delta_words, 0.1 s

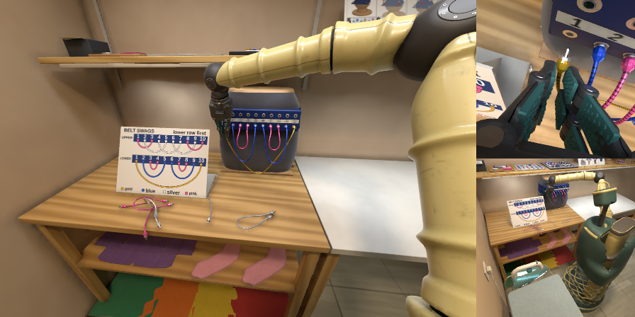R -59 229 684, 3 91 41, 100 0 -8, 12. Head -9 28. Camera 1290, 0 47 88, 100 0 0

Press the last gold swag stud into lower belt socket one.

R left 2 up 3 away 6 cw 1 close 2
